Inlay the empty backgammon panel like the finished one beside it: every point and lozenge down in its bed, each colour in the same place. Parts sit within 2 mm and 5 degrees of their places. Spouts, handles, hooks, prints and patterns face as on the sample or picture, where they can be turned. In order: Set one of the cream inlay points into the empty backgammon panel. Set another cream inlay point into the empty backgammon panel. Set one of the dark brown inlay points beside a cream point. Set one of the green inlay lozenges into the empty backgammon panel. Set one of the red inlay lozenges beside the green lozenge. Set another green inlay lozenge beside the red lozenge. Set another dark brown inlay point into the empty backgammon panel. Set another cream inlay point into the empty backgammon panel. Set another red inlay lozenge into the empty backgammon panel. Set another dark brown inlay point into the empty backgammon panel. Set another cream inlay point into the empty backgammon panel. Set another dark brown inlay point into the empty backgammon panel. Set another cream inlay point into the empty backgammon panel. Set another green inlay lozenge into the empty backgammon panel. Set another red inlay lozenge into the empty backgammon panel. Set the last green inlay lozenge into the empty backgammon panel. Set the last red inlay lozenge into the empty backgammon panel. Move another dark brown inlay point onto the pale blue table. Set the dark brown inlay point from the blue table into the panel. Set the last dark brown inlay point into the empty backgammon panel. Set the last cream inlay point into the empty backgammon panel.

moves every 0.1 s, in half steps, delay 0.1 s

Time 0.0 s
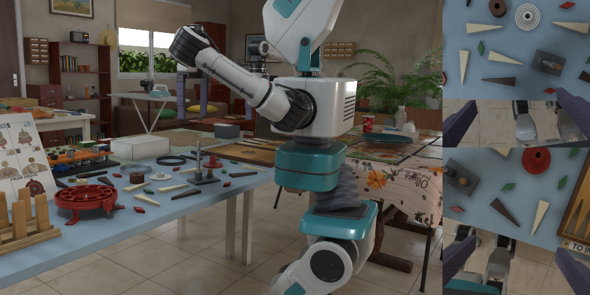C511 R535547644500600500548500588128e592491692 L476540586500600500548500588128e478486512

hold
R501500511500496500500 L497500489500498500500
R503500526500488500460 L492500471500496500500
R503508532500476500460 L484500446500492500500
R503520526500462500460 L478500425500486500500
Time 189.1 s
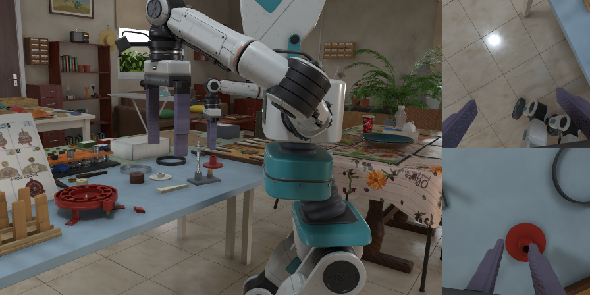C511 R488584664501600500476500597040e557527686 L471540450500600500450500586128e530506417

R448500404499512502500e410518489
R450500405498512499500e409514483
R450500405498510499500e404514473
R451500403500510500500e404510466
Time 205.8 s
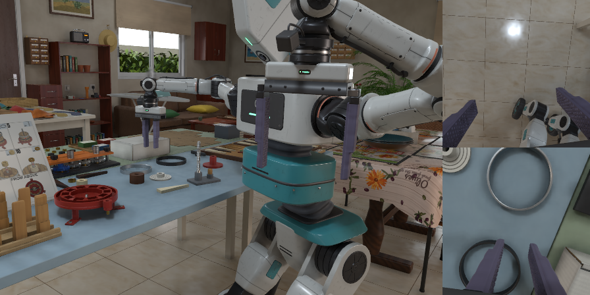C511 R418585666501600500409501541040e489519661 L539540408500600500408500539128e608506418

B507501558
R502500501 B506501551
R501500502499500502500 B505500542
B504500532
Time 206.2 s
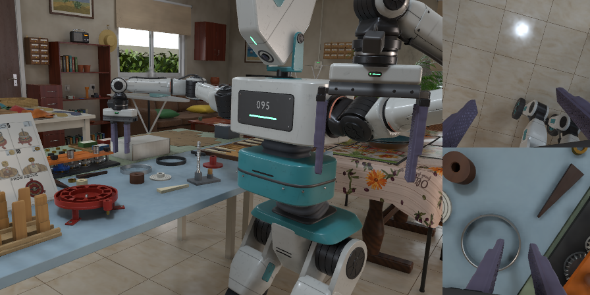C511 R399585641501600500403501526040e473519650 L558540405500600500403500524128e623506424

R501500502 L498500501 B503500522
B501500512
R501500502 L498500499
hold
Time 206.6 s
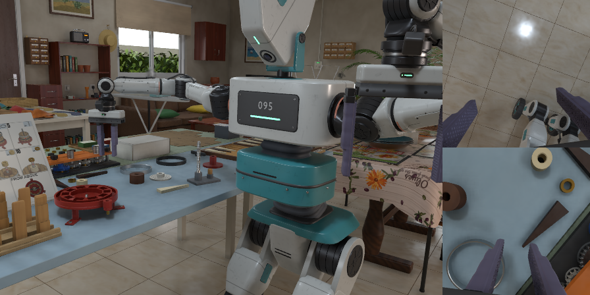C511 R391585629500600500402500519040e465519643 L567540405500600500401500517128e630506429

hold
hold
hold
hold
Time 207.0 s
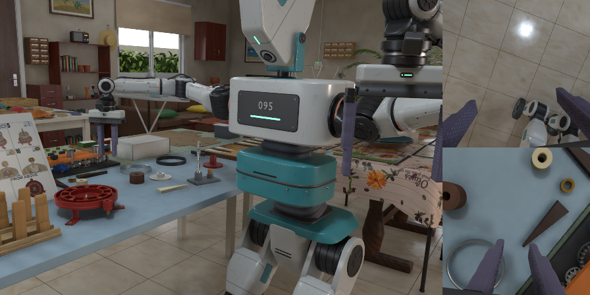C511 R392585630500600500402500519040e465519643 L567540405500600500401500517128e630506429

R485500487500506500500
R470500473500514500540
R462502464500524500540
R461504462500534500540
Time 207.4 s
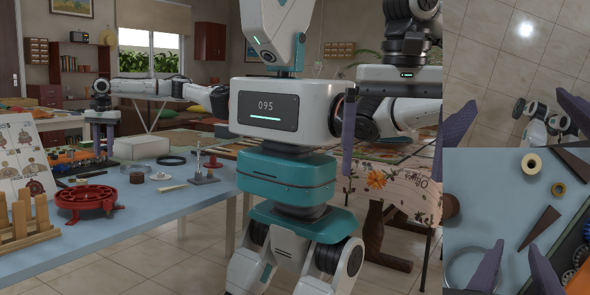C511 R386585625500600500404500529040e460520640 L567540405500600500401500517128e630506429

R459506461500544500540
R457508461500548500540
R457508461500542500540
R457506463502532501540
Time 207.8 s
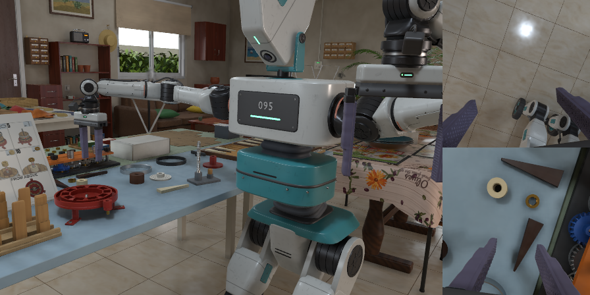C511 R378587617500600499417501556074e452522635 L567540405500600500401500517128e630506429

R458504463502520501540
R460502459499510502526
R464502452
R464504442
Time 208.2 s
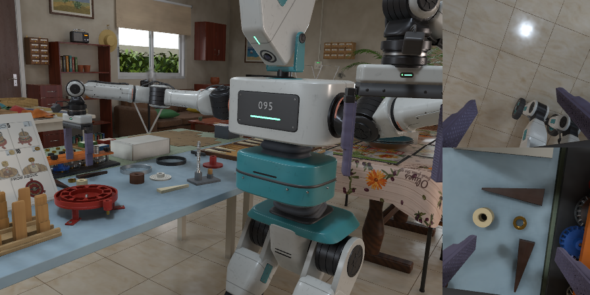C511 R369587608500600500425500567128e443526626 L567540405500600500401500517128e630506429

R461512431
R461524426
R468534443
R481538465
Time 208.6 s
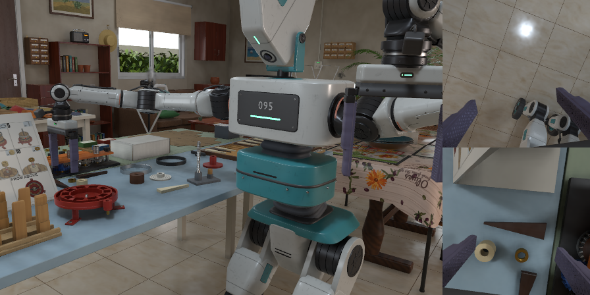C511 R361591593500600500425501566128e435530613 L567540405500600500401500517128e630506429

R490532485
R497520495
R500508500
R500502500
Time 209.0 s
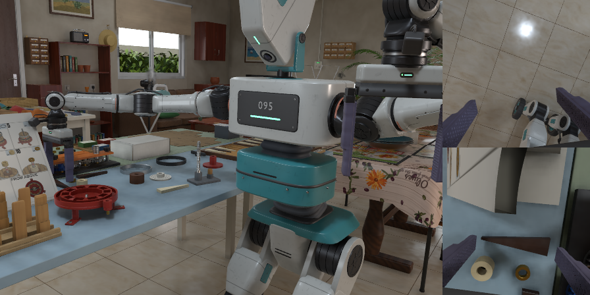C511 R359597590500600500425500566128e432532608 L567540405500600500401500517128e630506429

hold
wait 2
R501508498
R501518496
R501520496
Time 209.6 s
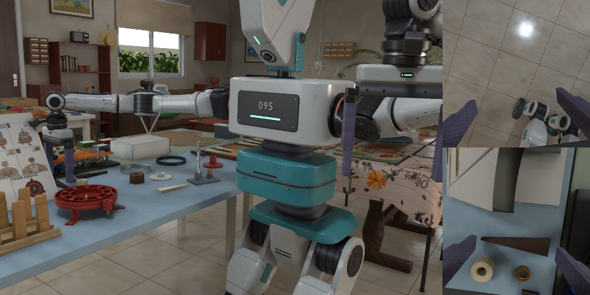C511 R359598590500600500425500566128e432533608 L567540405500600500401500517128e630506429

R500518500
R500518500
R500518500
R500514500
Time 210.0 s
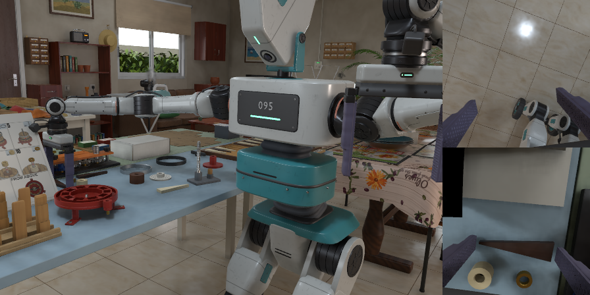C511 R359603590500600500425500566128e432534608 L567540405500600500401500517128e630506429

R500508500
hold
hold
R500500500500500500485
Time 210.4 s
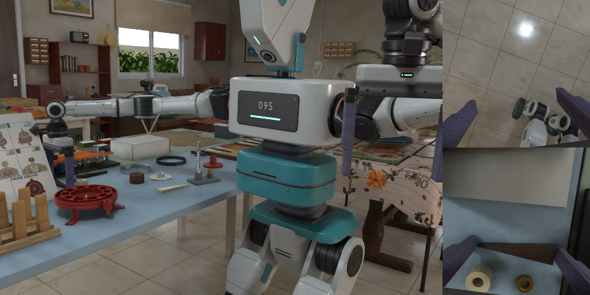C511 R359604590500600500425500566128e432534608 L567540405500600500401500517128e630506429

hold
hold
hold
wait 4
R501480502
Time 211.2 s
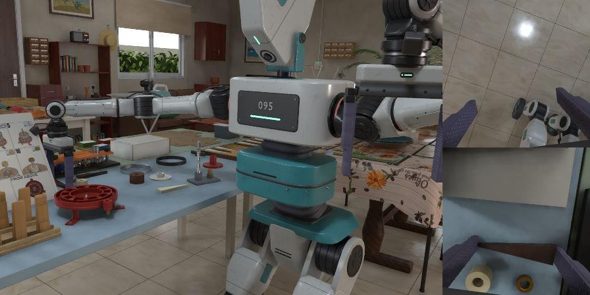C511 R359604590500600500425500566121e432534608 L567540405500600500401500517128e630506429

R504460507
R510442522
R517436536
R526446553
